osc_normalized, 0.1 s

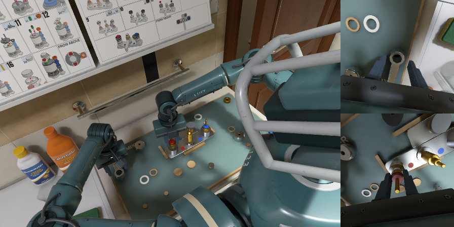R 456 80 925, 0 0 -100, -26 -97 0, 26. L 479 304 904, 0 0 -100, 7 100 0, 50. Base. Camera -57 310 1661, 63 -29 -72, -50 -86 -9

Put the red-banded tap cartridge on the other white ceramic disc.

[0.000, 0.001, -0.016, 0.000, 0.000, 0.000, 1.00, 0.000, 0.000, 0.000, 0.000, 0.000, 0.000, 0.10, 0.000, 0.000, 0.000]
